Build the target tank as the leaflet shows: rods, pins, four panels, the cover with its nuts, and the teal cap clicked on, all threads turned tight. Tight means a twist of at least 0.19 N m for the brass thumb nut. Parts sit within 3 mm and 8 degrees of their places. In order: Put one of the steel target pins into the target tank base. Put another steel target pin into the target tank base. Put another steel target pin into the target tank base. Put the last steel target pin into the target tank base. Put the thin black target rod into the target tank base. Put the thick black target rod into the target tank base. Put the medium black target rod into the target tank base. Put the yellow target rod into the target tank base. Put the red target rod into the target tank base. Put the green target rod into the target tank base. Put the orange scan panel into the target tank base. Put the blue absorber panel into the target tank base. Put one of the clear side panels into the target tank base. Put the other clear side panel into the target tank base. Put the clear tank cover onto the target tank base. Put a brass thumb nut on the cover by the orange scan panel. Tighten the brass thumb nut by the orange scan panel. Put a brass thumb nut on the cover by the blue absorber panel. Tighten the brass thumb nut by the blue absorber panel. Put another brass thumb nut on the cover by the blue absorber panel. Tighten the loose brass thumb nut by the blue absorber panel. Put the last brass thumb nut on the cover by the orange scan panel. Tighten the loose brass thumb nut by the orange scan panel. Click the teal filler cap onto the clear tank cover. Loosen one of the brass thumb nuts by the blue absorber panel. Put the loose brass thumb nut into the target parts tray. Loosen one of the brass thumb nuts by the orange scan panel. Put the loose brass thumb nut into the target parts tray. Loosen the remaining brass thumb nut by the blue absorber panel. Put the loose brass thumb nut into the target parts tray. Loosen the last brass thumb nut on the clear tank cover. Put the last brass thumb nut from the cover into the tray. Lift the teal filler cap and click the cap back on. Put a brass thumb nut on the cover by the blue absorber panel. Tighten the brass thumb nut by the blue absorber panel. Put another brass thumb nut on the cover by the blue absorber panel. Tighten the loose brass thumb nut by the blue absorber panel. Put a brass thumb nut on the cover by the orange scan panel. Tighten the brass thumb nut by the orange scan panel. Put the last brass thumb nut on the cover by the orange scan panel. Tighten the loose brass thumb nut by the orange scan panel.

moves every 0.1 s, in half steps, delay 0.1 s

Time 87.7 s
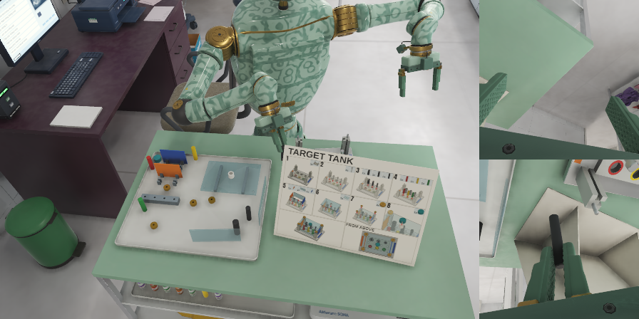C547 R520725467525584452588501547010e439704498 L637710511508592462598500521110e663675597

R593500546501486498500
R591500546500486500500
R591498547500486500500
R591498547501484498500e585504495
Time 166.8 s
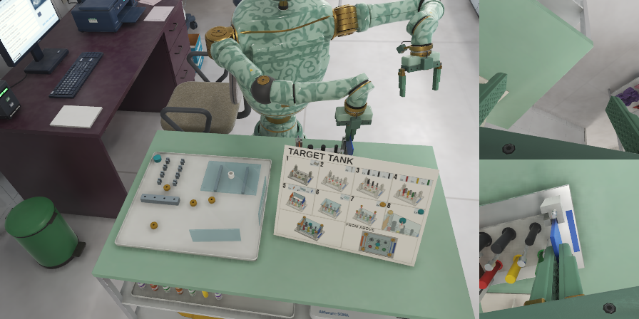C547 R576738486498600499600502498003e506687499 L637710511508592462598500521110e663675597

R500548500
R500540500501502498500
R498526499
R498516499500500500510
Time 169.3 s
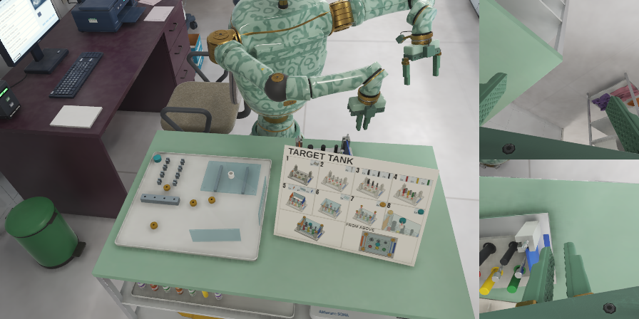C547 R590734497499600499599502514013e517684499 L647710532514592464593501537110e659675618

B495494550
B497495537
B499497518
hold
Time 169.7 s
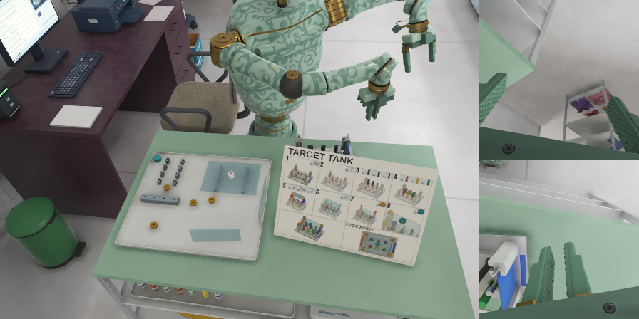C547 R600734508499600499596502527013e528684500 L651710551519592466587501549110e651675639

hold
hold
hold
hold
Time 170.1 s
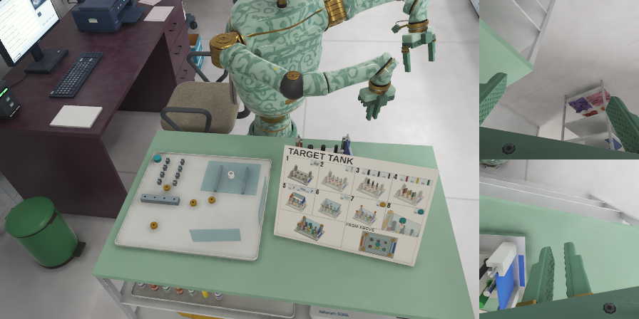C547 R600734508499600499596501527013e529684500 L651710550519592466587500549110e651675640

hold
R484500496500496500537
R465498490500494500500
R440498479500488500500
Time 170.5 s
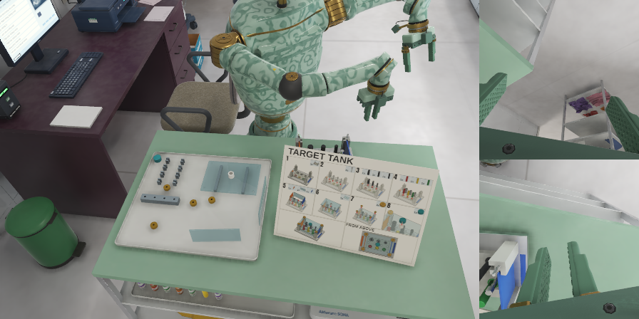C547 R598734507499600499596501529036e528685499 L651710550519592466587500549110e651675640

R419500472500484500500
R403500467500480500500
R399500466500480500500
R396500464500480500500e400516453
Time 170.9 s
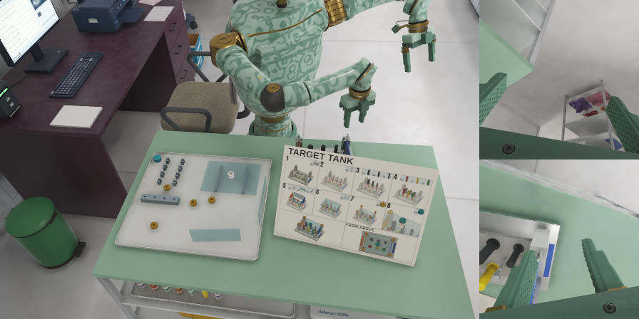C547 R580734501500600498592501540050e513686487 L651710550519592466587500549110e651675640

R393500465501478503500e399516461
R394500463501478503500e398512469
R394502463501478503500e399508477
R396502464499478502500e398510485
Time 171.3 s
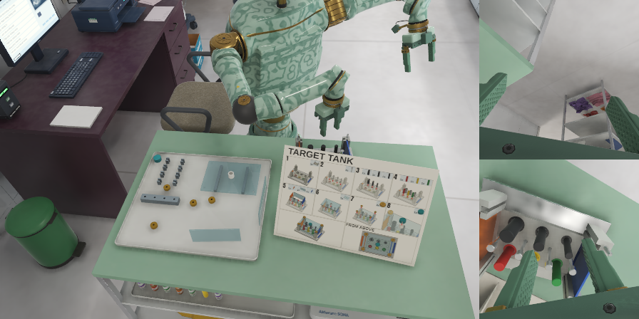C547 R558734493500600499584500554050e491689478 L651710550519592466587501549110e651675640

R396500464499480502500e395510492
R395500466499480502500e395508501
R396500464499478502500e394508509
R395502462501478503500e395508516
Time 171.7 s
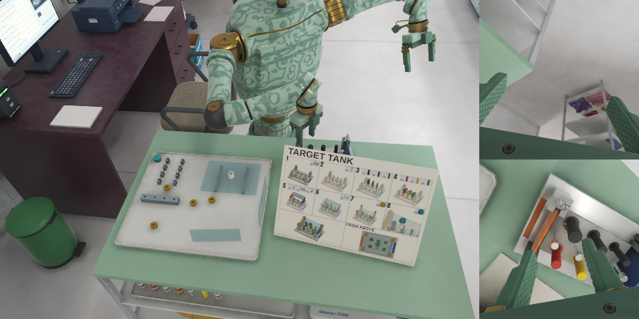C547 R536734485501600499575501567050e468691476 L651710550519592466587501549110e651675640

R397502461501480503500e398506524
R400500455499480502500e402506530
R401500451499478502500
R404502446499478502500
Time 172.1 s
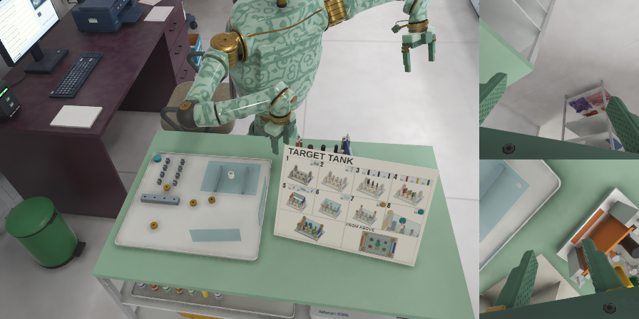C547 R514734476500600499563501577050e445693481 L651710550519592466587500549110e651675640

R408500441500480500500
R411500438500480500500
R413500433499478502500
R418500428499478502500
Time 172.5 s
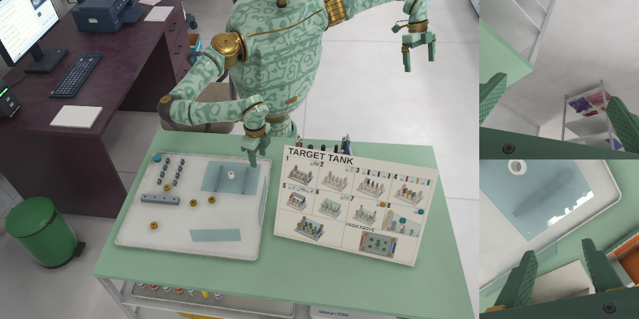C547 R494735463501600500550500587050e429692489 L651710550519592466587500549110e651675640

R422500423497480501500
R426500418497480501500
R431500418497480501500
R432500415497480501500
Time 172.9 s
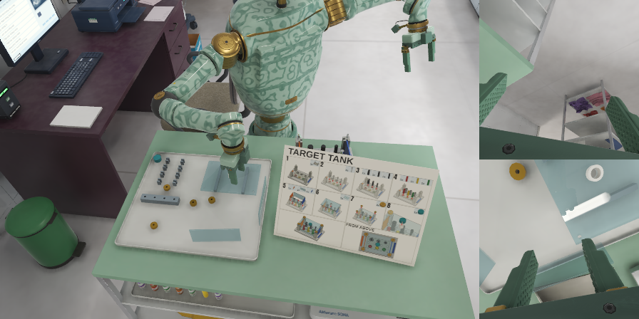C547 R478735447500600500536500593050e423691493 L651710550519592466587500549110e651675640

R434500411497480501500
R438500411497478501500
R439500409497478501500
R440500411497480501500
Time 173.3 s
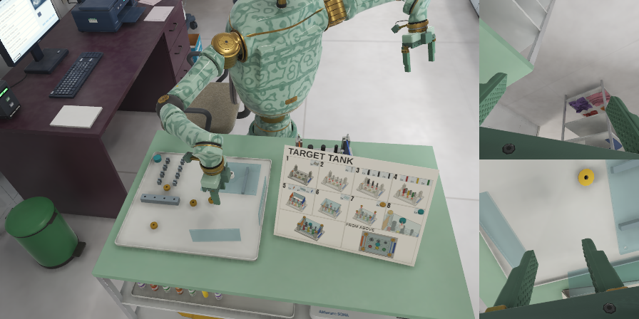C547 R463735428501600501520499598050e428693491 L651710550519592466587500549110e651675640

R444504417497482501500
R453518432497484501500
R464534446497484503500
R479540467497488503500
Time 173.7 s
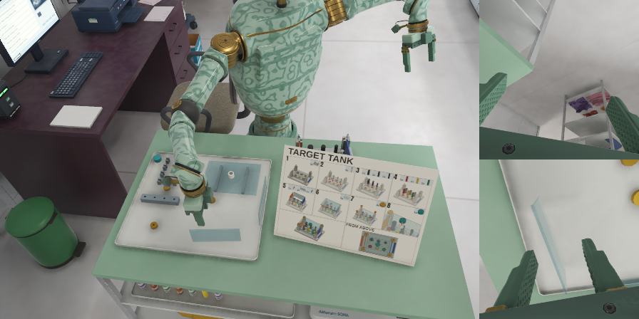C547 R452738412501600502507498600050e441693483 L651710550519592466587500549110e651675640

R493534486
R498518495
hold
hold
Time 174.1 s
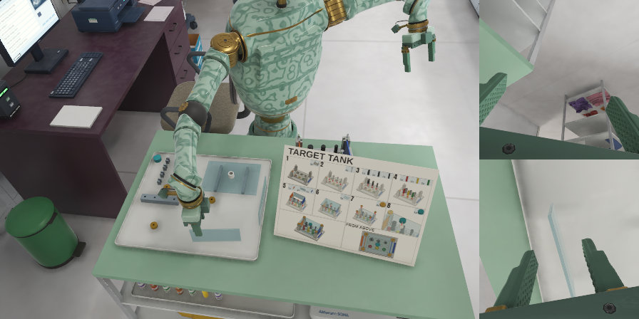C547 R450744409501600501503499600050e447693481 L651710550519592466587500549110e651675640

hold
R500500500
R506506501499498502472
R515518500501496503500
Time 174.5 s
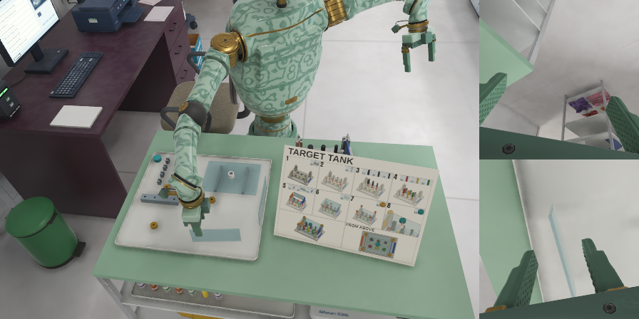C547 R450744409500600500503500600049e447693481 L651710550519592466587500549110e651675640

R518528499501498503500
R512532498
R503530499
R500524500
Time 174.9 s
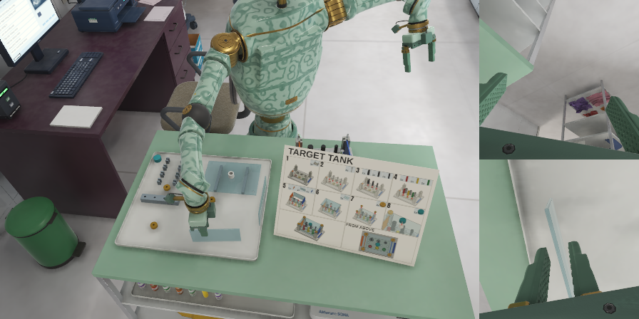C547 R453750408498600501502499600022e449695480 L651710550519592466587500549110e651675640

R500514500
R501506503
hold
hold
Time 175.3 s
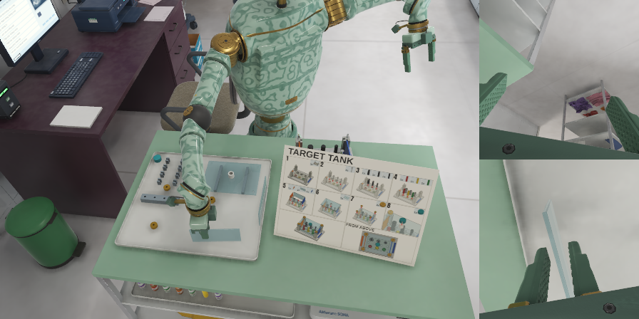C547 R453753409498600501502499600022e450697480 L651710550519592466587500549110e651675640

R500498500500500500478
hold
hold
hold
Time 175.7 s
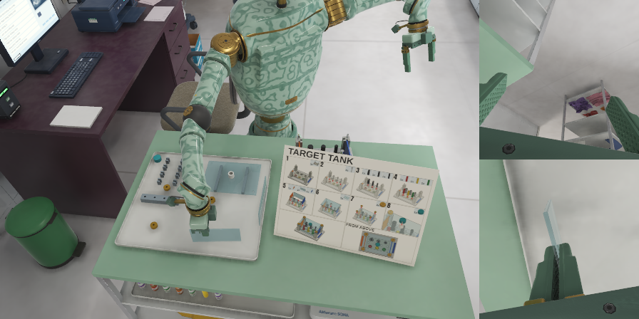C547 R453753409498600501502499600003e450697480 L651710550519592466587500549110e651675640

R500490500
R500476500
R499456502
R499438502
R497420503
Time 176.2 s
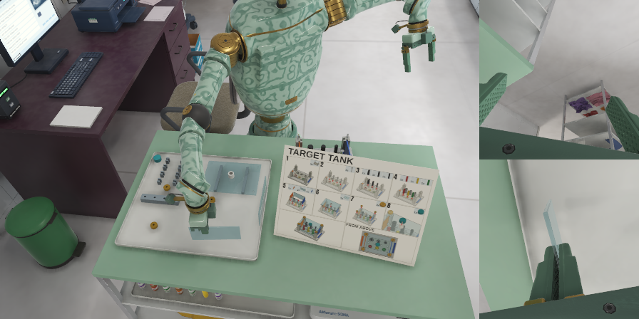C547 R453748408498600501502499600003e449695480 L651710550519592466587500549110e651675640

R498406504
R504406515
R514416534
R520436556
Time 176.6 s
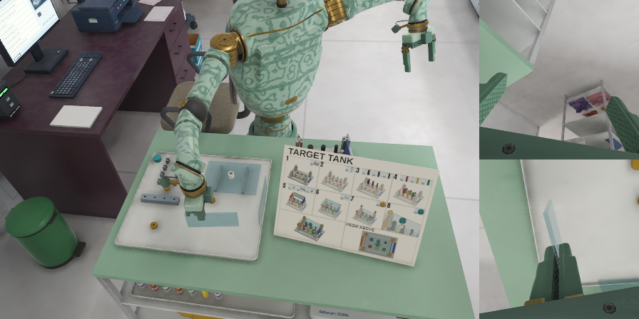C547 R453729409498600500502500600003e447689480 L651710550519592466587500549110e651675640

R526466576
R534488595
R537498603
R540502606
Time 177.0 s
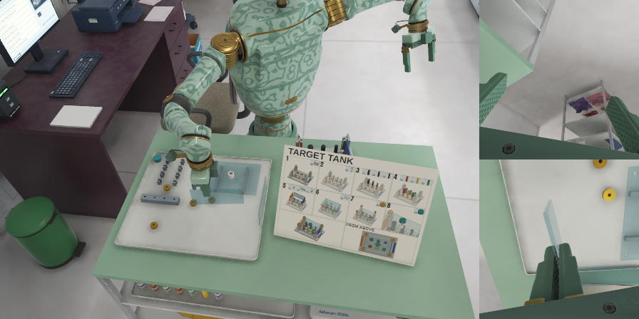C547 R459720424498600498502502600003e432689487 L651710550519592466587500549110e651675640

R540502606
R538502605
R538502605
R540502604
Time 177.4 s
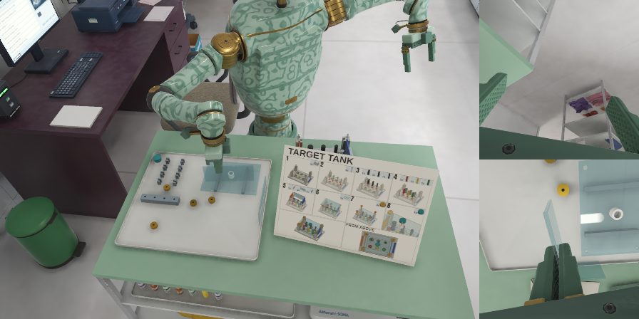C547 R467721446498600499502501600003e419686496 L651710550519592466587500549110e651675640

R544502601
R549502599
R557500592
R569500582
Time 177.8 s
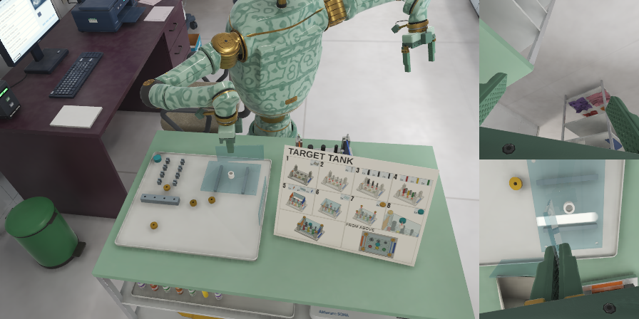C547 R476721467498600499502501600003e415684500 L651710550519592466587500549110e651675640

R583502570
R594502551
R603500529
R607498509503500499500
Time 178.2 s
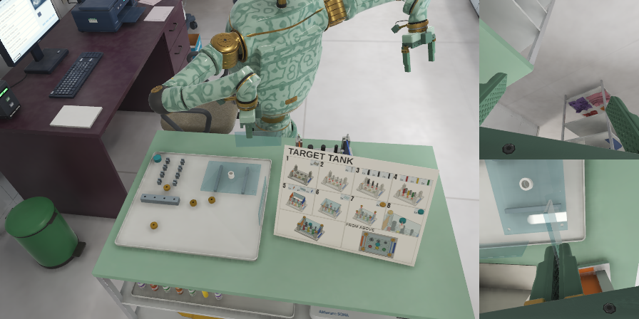C547 R493721482498600499502501600003e425686491 L651710550519592466587500549110e651675640

R608498492e605494447
R604498479e601492458
R603498468
R603500463
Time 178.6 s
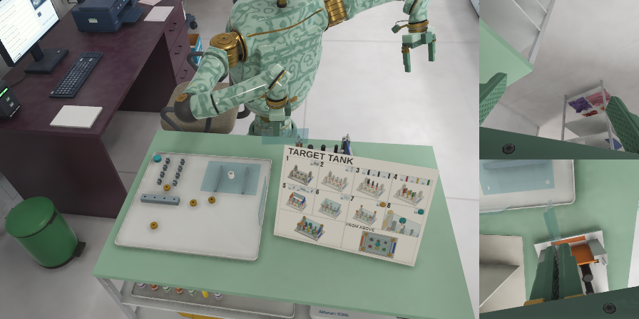C547 R516721481498600500502500600003e447685480 L651710550519592466587500549110e651675640

R602498461
R594500462
R582500465
R563510475e565520501
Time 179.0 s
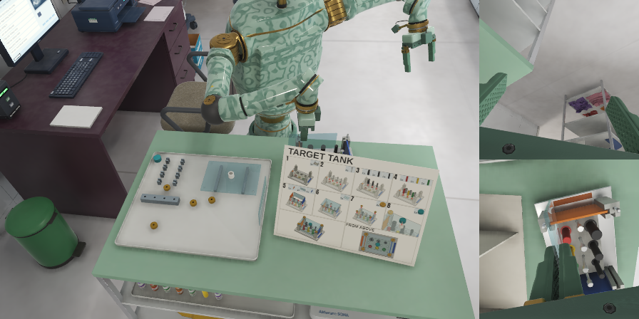C547 R537721473498600500502500600003e469685476 L651710550519592466587500549110e651675640

R542530483
R522542490
R509540495
R503528499
